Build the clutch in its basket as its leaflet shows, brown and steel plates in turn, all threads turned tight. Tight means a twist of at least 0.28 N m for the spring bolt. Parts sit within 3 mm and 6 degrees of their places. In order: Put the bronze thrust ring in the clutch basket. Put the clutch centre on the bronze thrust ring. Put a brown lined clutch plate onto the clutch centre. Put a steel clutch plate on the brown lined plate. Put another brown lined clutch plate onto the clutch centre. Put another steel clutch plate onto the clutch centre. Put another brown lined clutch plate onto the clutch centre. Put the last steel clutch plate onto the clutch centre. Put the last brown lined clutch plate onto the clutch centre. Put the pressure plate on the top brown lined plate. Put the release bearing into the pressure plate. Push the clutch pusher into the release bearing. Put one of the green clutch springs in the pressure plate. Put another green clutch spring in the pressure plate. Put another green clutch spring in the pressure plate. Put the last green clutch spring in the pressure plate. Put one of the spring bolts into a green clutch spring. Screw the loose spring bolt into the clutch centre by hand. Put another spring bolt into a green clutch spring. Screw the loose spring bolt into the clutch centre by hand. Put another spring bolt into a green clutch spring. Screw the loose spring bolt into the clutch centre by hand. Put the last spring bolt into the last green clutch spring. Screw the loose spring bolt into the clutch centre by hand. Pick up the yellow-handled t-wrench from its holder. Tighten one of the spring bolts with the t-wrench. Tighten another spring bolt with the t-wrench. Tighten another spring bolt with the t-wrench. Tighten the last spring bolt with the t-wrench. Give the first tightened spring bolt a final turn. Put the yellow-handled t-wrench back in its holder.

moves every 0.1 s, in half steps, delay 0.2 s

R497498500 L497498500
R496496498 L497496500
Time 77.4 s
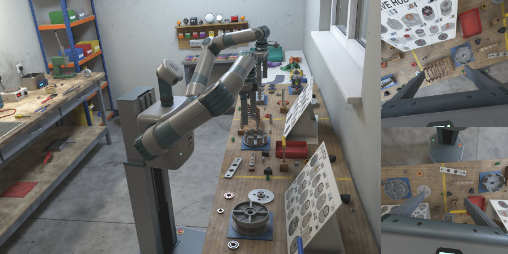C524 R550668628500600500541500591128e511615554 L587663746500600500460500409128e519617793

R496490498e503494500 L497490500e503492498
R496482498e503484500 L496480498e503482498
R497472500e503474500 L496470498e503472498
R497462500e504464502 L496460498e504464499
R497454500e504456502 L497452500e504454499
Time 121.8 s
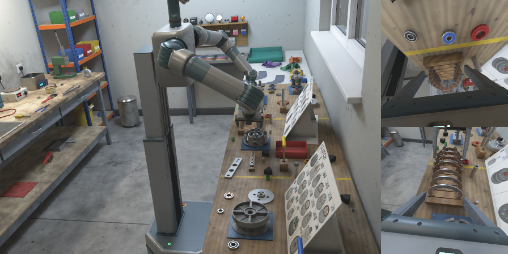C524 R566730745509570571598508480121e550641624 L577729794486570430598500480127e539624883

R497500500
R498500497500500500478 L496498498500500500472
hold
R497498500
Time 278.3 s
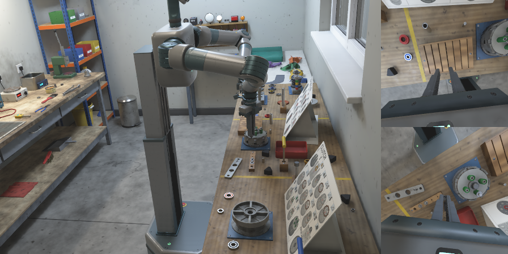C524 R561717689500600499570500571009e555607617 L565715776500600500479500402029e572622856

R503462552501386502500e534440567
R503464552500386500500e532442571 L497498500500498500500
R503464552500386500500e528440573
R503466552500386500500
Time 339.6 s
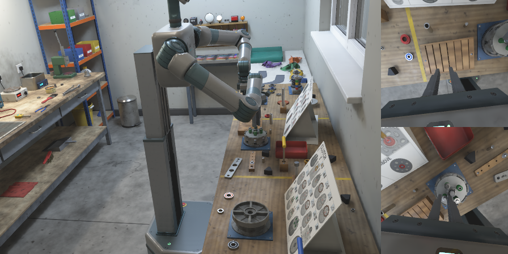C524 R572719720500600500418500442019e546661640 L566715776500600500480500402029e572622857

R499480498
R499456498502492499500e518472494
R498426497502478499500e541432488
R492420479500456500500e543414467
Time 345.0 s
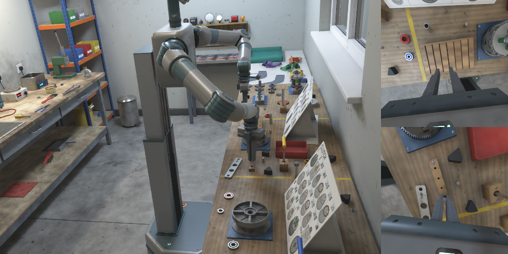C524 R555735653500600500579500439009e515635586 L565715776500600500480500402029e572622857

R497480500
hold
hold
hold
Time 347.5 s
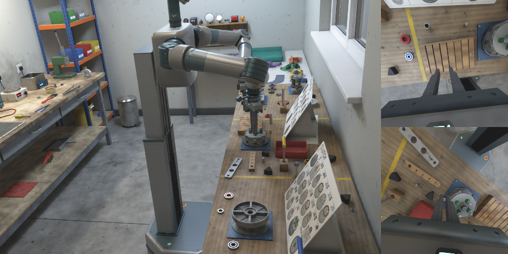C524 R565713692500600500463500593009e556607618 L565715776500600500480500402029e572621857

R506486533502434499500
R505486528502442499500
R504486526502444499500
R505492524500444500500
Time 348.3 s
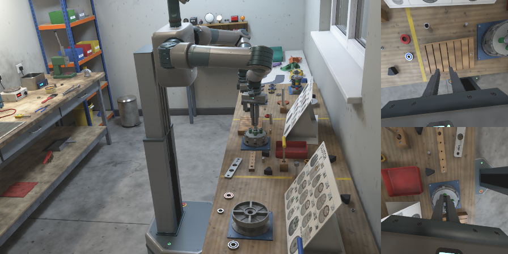C524 R568710703499600500409499542009e563601629 L565715776500600500480500402029e572621857

R499510506500468497500
hold
R497504500500492500500
R497500500500498500500
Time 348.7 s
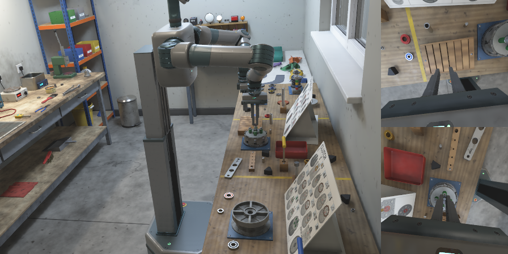C524 R569711706499600500402499517009e564601633 L565715776500600500480500402029e572621857

hold
R496498498
hold
hold
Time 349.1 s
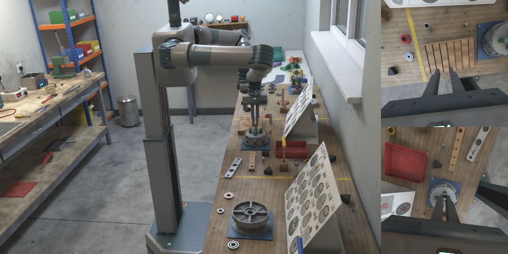C524 R569712706500600500401500514009e564601633 L565715776500600500480500402029e572621857

hold
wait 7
R497508500
R497518500e503508508
R496524498e502516506
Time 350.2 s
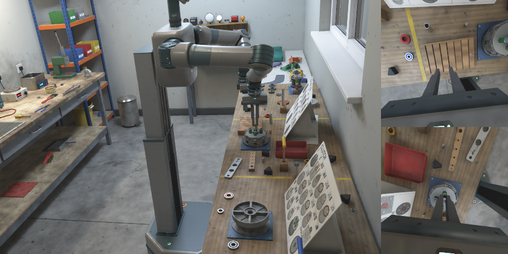C524 R569712706500600500401500514009e564601633 L565715776500600500480500402029e572621857

R496524498e502514506
R496522498e501518504
R497520500e501518504
R497516500
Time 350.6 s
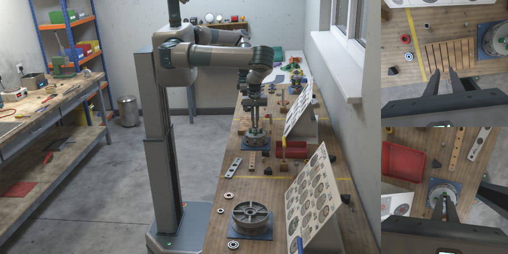C524 R569715706500600500401500514009e565603634 L565715776500600500480500402029e572622857

R497514500
hold
hold
R497502500
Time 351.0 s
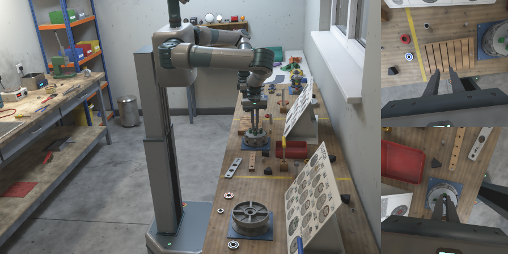C524 R569719706500600500401500514009e565605635 L565715776500600500480500402029e572622857

hold
hold
R497502500500548500500
R497502500500596500500
R497502500500632500500
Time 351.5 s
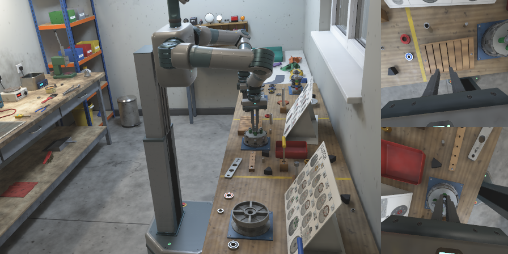C524 R569719706500600500401500514009e565606635 L565715776500600500480500402029e572622857

R497502500502640499500
R497502500502642499500e484544477
R497502500502644499500
R498502501500644500500
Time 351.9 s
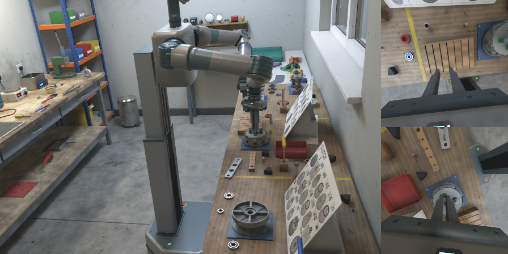C524 R569719706500600500437500578009e563612632 L565715776500600500480500402029e572622857

R498502501500644500500
R498502501502644499500
R498502501502644499500
R499502498502644499500
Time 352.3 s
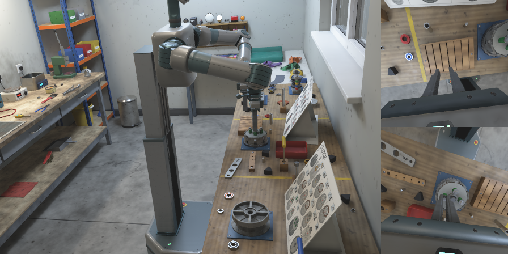C524 R569719706500600499517501598009e560619629 L565715776500600500480500402029e572622857

R499502498502644499500e479548488
R499502498502644499500
R499502498502644499500
R499502498500644500500
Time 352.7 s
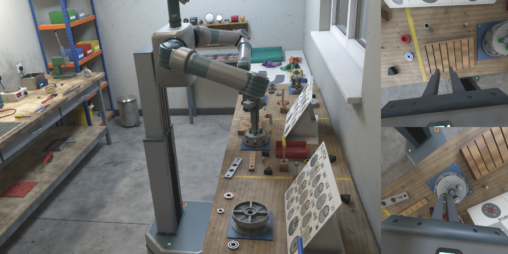C524 R569719706500600500586500551009e556628626 L565715776500600500480500402029e572622857

R499502498500644500500
R499502498500646500500
R499502498500646500500
R497500500500644500500e474550502
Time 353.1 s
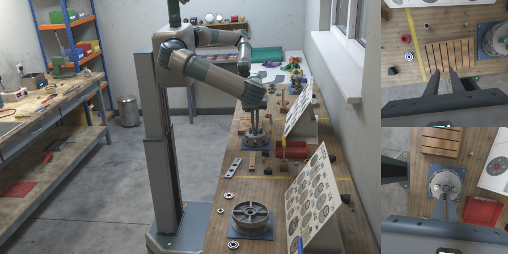C524 R569719706500600500595500469009e552637624 L565715776500600500480500402029e572622857

R497500500499644498500
R497500500499644498500
R497500500499644498500
R497500500502644499500
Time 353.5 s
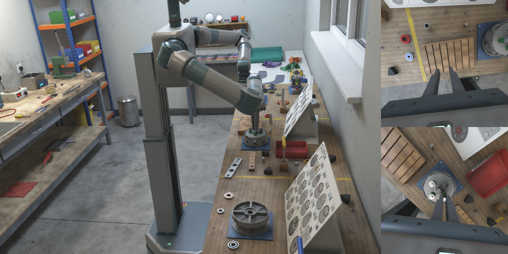C524 R569719706500600500537500407009e548646624 L565715776500600500480500402029e572622857

R497500500502644499500
R497500500502644499500e468554513
R497498500500636500500
R497498500500596500500
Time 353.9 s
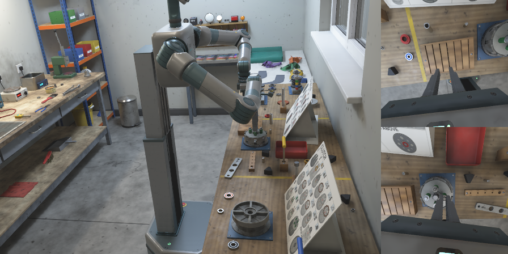C524 R569719706500600500454500411009e542656626 L565715776500600500480500402029e572622857

hold
hold
hold
hold
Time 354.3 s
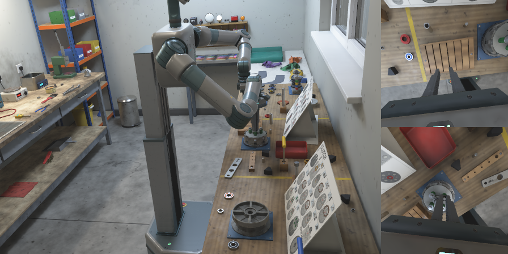C524 R569719706500600500416500446009e538663628 L565715776500600500480500402029e572622857

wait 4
R497498500500500500510
hold
hold
hold
R498498497500474500500
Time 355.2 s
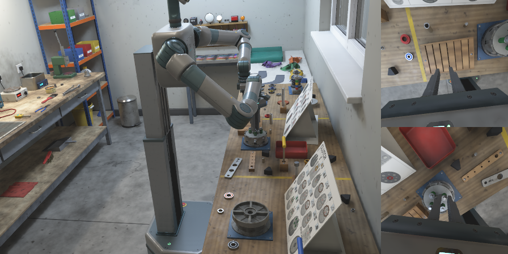C524 R569719706500600500415500447019e538663628 L565715776500600500480500402029e572622857

R498496497500428500500
R498496497500386500500
R499496498500364500500
R499498498500356500500
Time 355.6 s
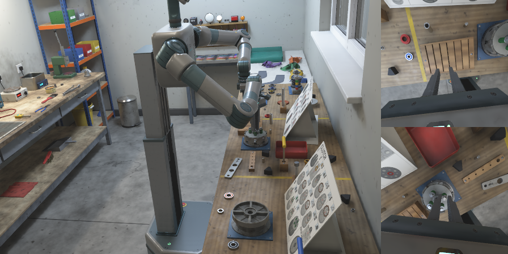C524 R569719706500600500424500435019e539661627 L565715776500600500480500402029e572622857

R497498500500354500500
R497498500503354500500
R497498500501356502500e531440492
R497498500501356502500
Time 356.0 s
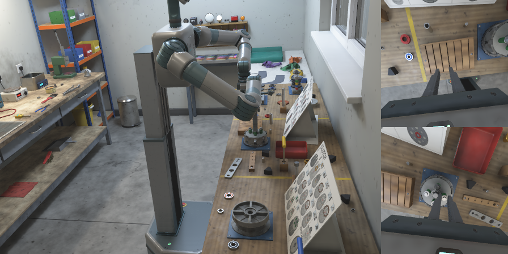C524 R569719706500600499498499400019e545652625 L565715776500600500480500402029e572622857

R497498500500356500500
R497498500501356502500
R497498500501356502500
R497498500501356502500
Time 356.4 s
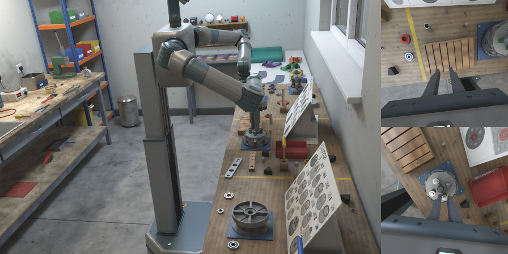C524 R569719706500600499575499434019e550642624 L565715776500600500480500402029e572622857

R496498498502356499500e524446505
R498498497502356499500
R498498497500354500500
R499498498500354500500
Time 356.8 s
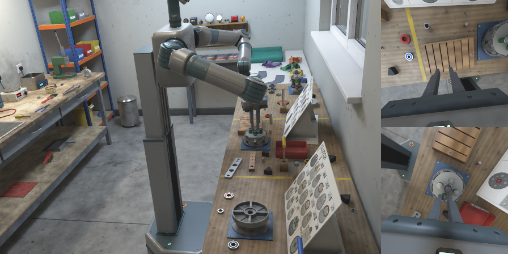C524 R569719706500600500599500515019e554633625 L565715776500600500480500402029e572622857

R497498500500354500500
R496498498500356500500
R496498498500356500500
R498498497498356501500e521448519
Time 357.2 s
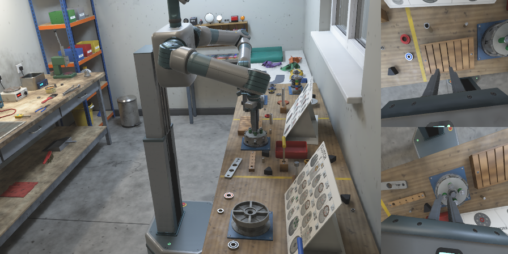C524 R569719706501600500551499586019e558624626 L565715776500600500480500402029e572622857

R499498498500356500500
R499498498500356500500
R497498500500356500500
R496498498500380500500
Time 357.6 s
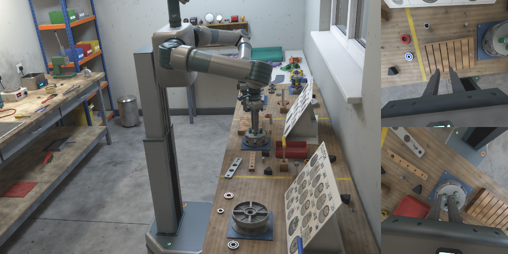C524 R569719706500600500467500595019e561616629 L565715776500600500480500402029e572622857

R496498498500426500500
R498498497
hold
hold
